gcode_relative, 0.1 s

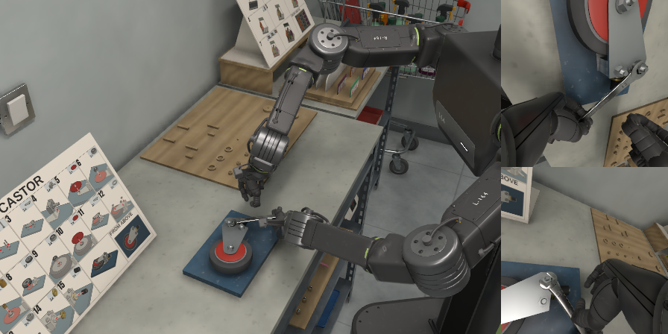R 583 -28 88, -3 27 -96, 32 -91 -26, 11, tips 14 23 91, 14 56 91, 6 36 62, -8 34 56, -18 33 50. L 518 -23 66, 6 -100 0, 0 0 100, 0, tips 15 -45 100, 20 -48 105, 6 -40 103, -8 -36 47, -18 -35 43. Base. Camera 709 924 938, -10 -79 -61, -99 13 0

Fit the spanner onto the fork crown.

T1 G91 G1 X-2.1 Y3.1 Z-0.7 A0.1 B0.0 C-2.4 S12.8
